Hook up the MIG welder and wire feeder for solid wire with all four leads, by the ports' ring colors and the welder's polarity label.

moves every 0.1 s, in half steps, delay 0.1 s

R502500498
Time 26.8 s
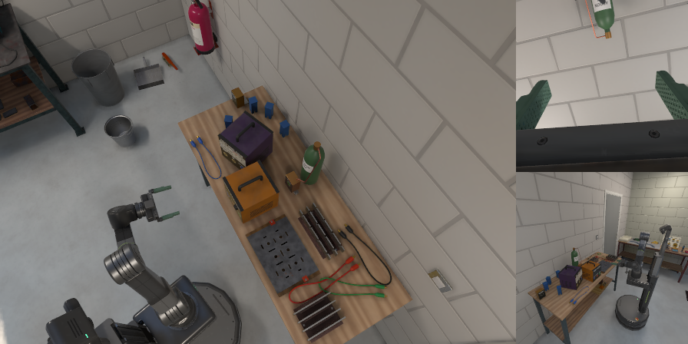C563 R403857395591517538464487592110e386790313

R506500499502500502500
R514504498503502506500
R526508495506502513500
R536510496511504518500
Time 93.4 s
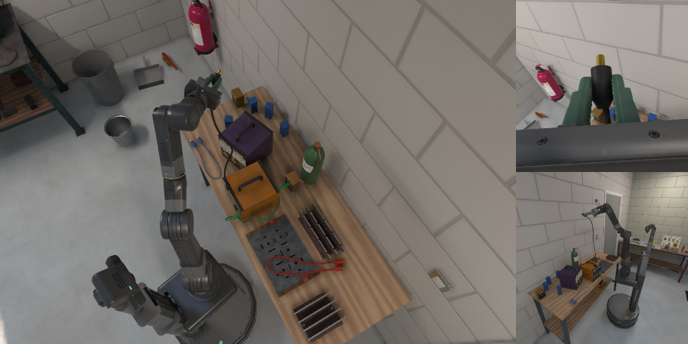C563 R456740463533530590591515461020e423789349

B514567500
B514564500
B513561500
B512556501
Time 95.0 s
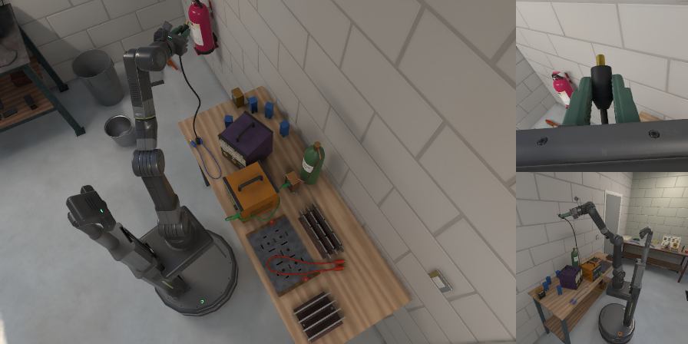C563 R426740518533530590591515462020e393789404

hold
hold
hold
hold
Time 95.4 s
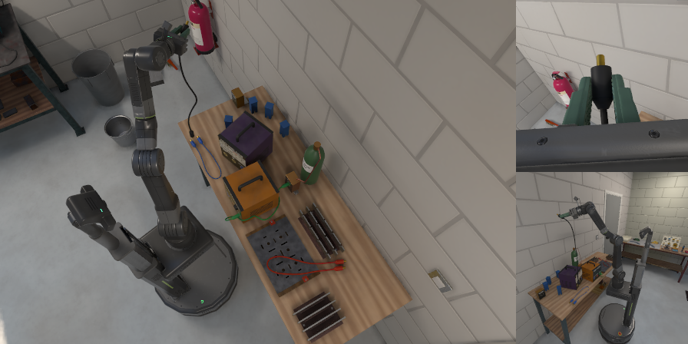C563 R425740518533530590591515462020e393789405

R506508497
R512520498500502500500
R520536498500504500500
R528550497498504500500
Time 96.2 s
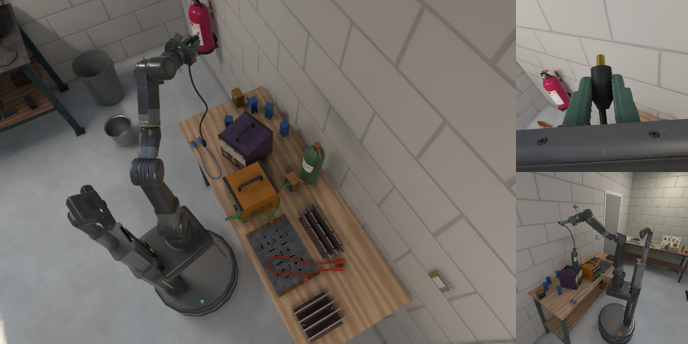C563 R434756519537530588589515457020e394788393

R555604500496510501500
R553602501496510501500
R543602504496510501500
R530598511494510501500
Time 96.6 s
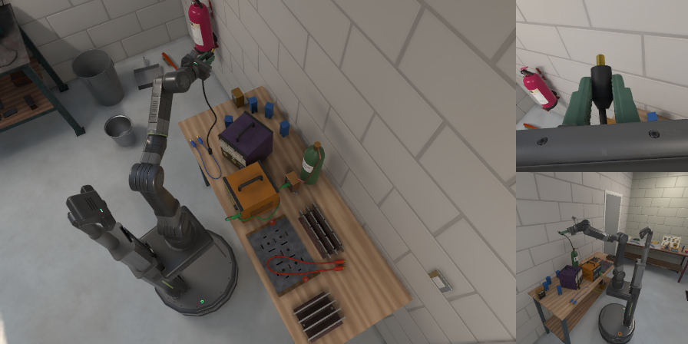C563 R445779520543532584586514451020e394787387

R512596520491510504500
R493592528485512507500
R470586536481512509500
R452584541480514512500
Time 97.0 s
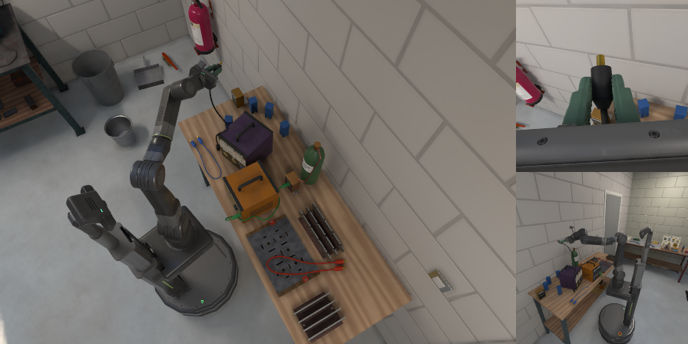C563 R449799524548539578582512444020e395787391

R439582547480514514500
R434580550478514516500
R432578551478514516500
R431578549478514516500
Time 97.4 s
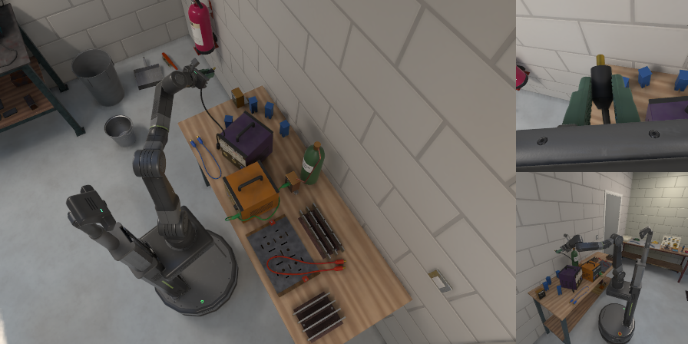C563 R437817534551555566574511434020e393790406

R442578549482512515500
R456578552486510513500
R475578555490510510500
R492578558491510508500
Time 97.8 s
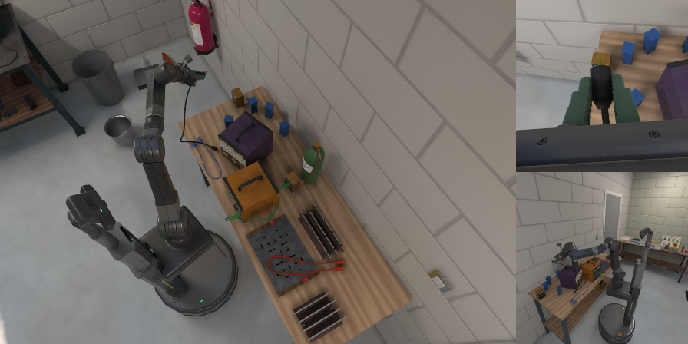C563 R424835546550568553566508426020e390796424

R513580561497508505500
R529580562500506502500
R539580562502506498500
R544578565502506498500
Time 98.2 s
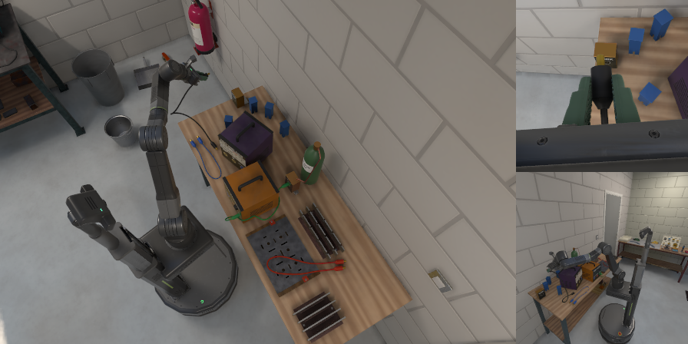C563 R426852559551572546561507421020e389805441

R544582563502506498500
R545582557504506497500
R541586546504506497500
R537590534502504498500
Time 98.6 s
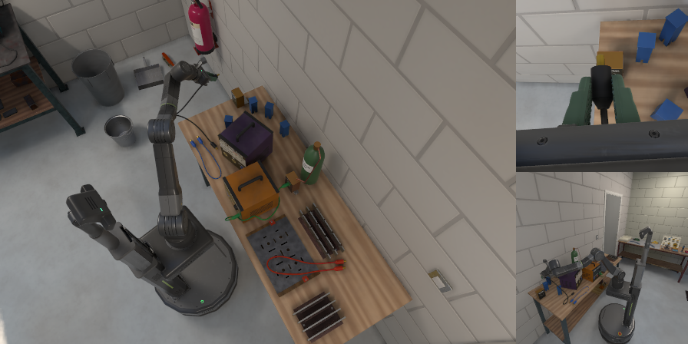C563 R435870574555571544557507418020e392818457

R534596520500504498500
R532602509500504500500
R528606499500504500500
R527608491500506500500
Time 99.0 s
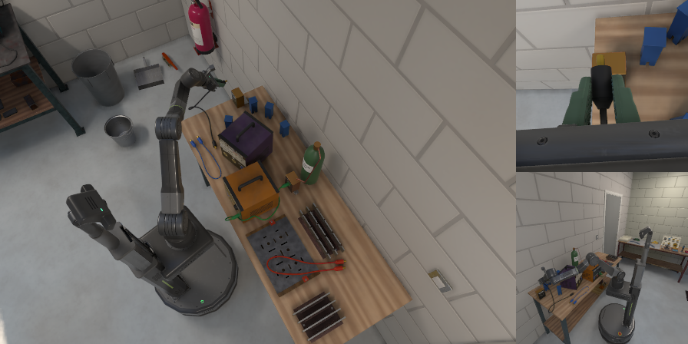C563 R443892579557570542554506416020e395829467

R524604488
R520596488500504502500
R516580489500504502500
R515564491
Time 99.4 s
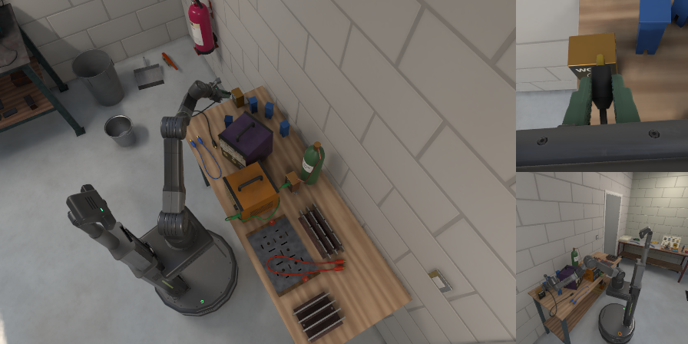C563 R448915578558571540551507414020e398836472

R511544492500502500500
R507526493
R501510496
hold
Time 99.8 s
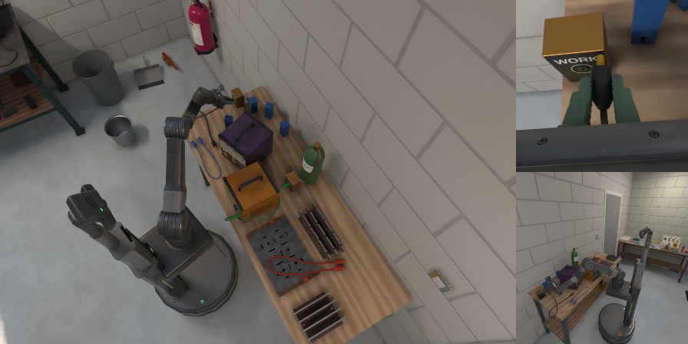C563 R450926577559571539550506413020e400841475

hold
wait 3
R500494498
hold
hold
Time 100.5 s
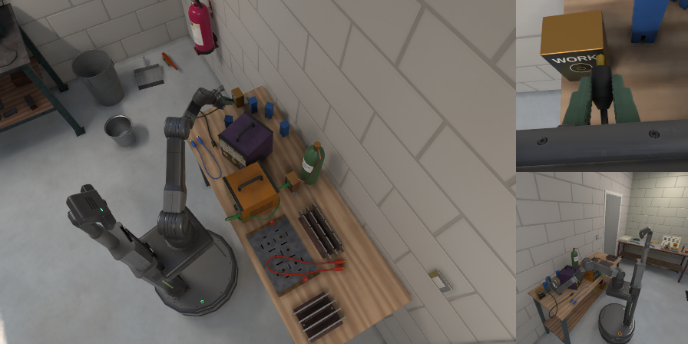C563 R450926577559571539550507413020e400841475

hold
R496504501498502500500
R491512506496502501500
R486522513494502499500
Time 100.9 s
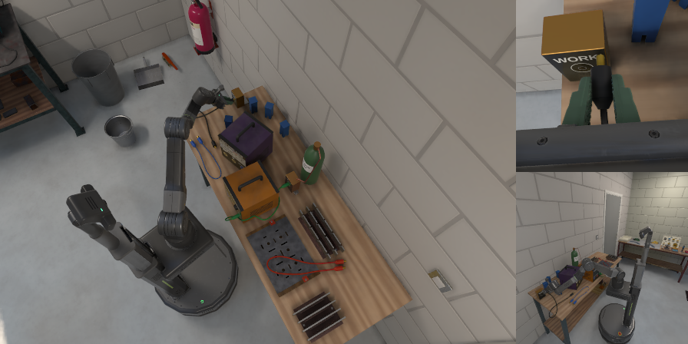C563 R450927578559572537549505413020e399843476

R483528517494502499500
R483530517494502499500
R484526515494502501500
R490516510496502501500
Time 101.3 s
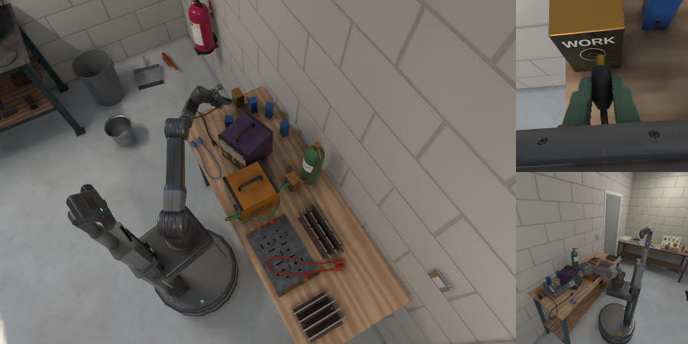C563 R446933582560573533548501412020e398850480

R497508505
R505500503
R511498502500500500500
R513498504
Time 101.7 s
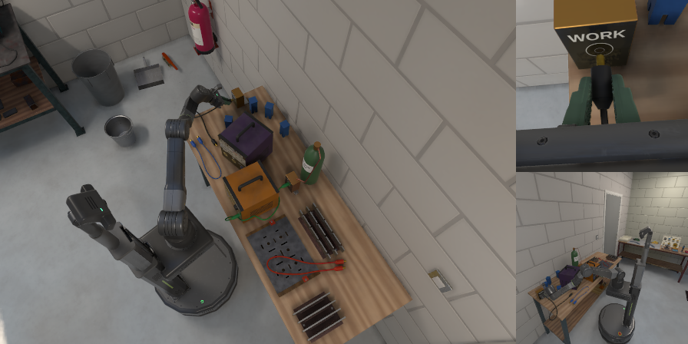C563 R446935583560573532547500412020e397855482

R515498505
R515496505
R517496505502500498500
R521496506
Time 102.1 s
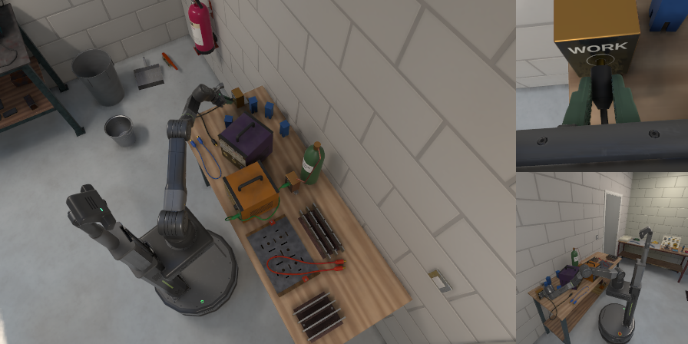C563 R449935585560574532547500412020e398857483

R522496508
R522494508502500498500
R518494507
hold
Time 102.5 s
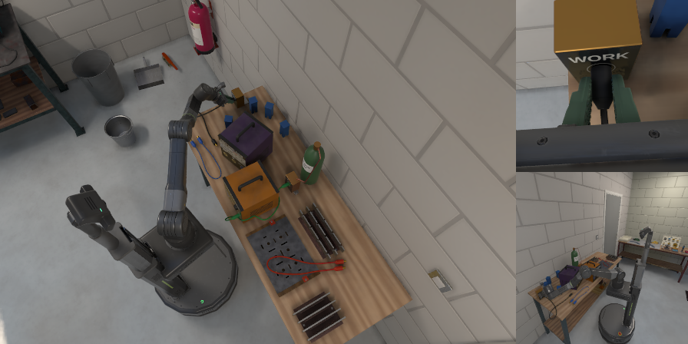C563 R451935586560574531547499412020e399860484

hold
R507496503
R500496498503500495515
R500496498
hold
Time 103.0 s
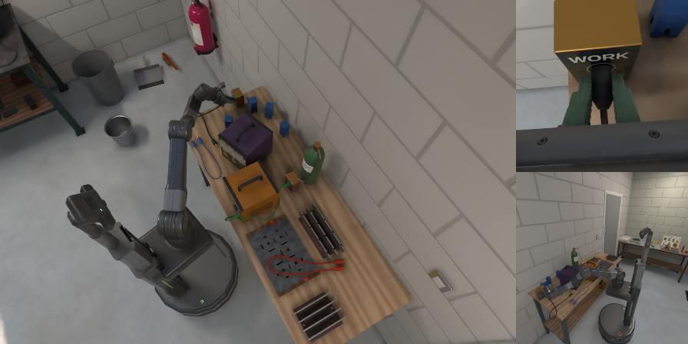C563 R451935586560573532547499412020e399859483

hold
R499496496
R495492495
R493484493
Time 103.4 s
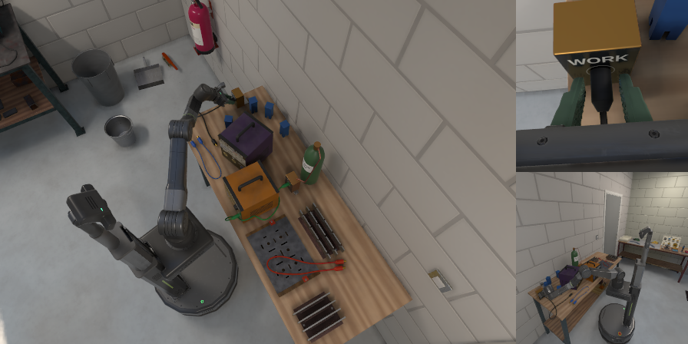C563 R451935586561572532547499412035e399859483

R485474486500496500500
R478466480500494502500
R466454469500488502500
R456448457498480502500
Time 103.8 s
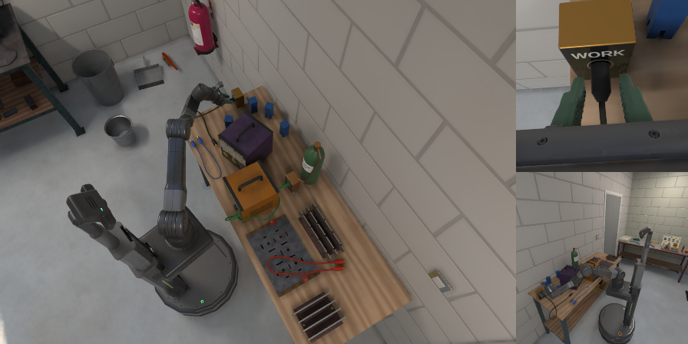C563 R448930584560572533549500413035e398853481

R447440442499470504500
R443438431497462505500
R437438422497456505500
R435440418495454505500
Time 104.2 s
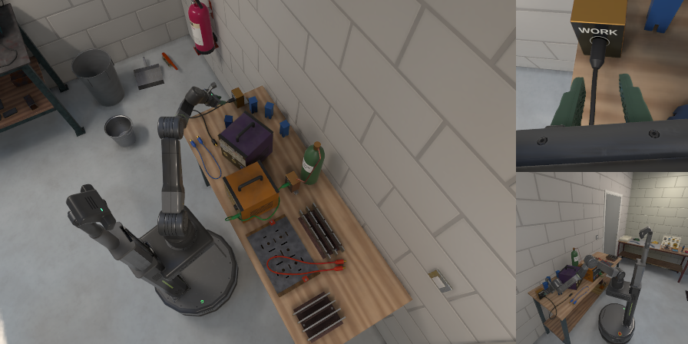C563 R437918573550574544566500425035e395830468

R432438417495452505500
R432438417495452505500
R435442418492454503500
R437446422492456503500
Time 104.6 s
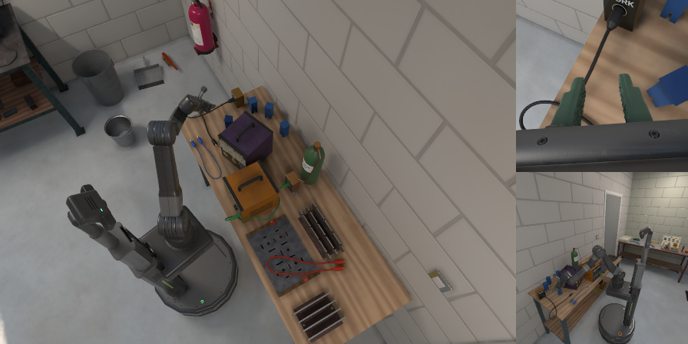C563 R423906555530577556588500452035e393809447

R446452434494462503500
R456460447496470503500
R469474463496480501500
R481482475496486501500
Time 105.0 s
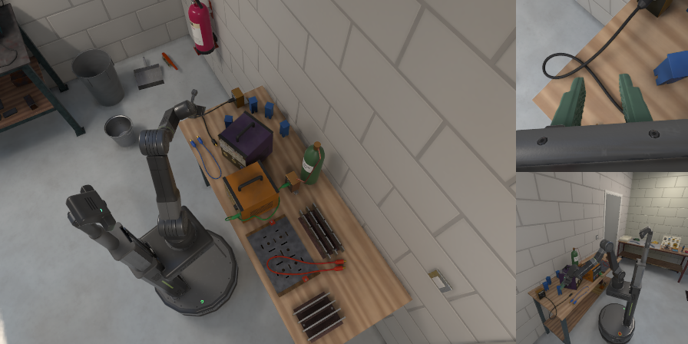C563 R411895540512579560598500480035e391798428

R492492487
R499496494
R500500498500500500500
hold
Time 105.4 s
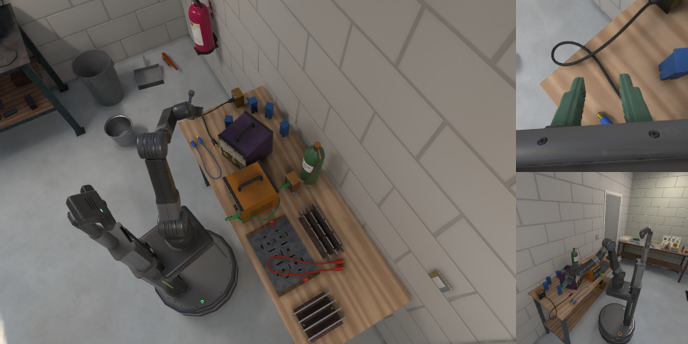C563 R409893538509580559599500485035e391797427

hold
R501506496e500508500
R502518498e500520500
R502532498e500534500
R502542498e500542502
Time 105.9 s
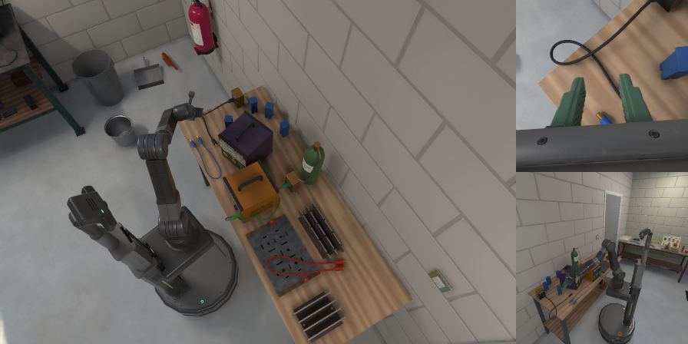C563 R409896538509580559599500485035e391799427

R502552498e501546506
R500548498e501544504
R500542498e500542500
R499540496e500542500
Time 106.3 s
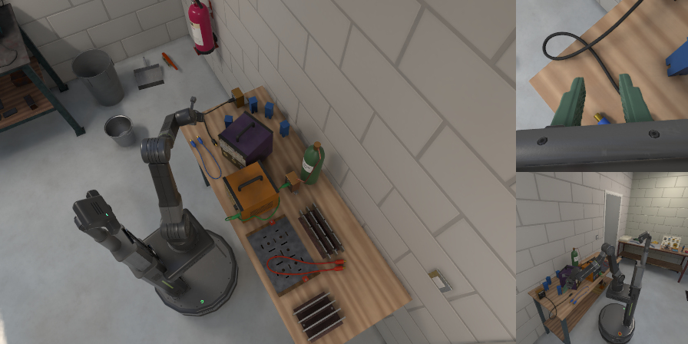C563 R409907538509580559599500485035e391808428

R502540498e500542500
R500538498e500542500
R500538498e500542498
R500540498e500542500
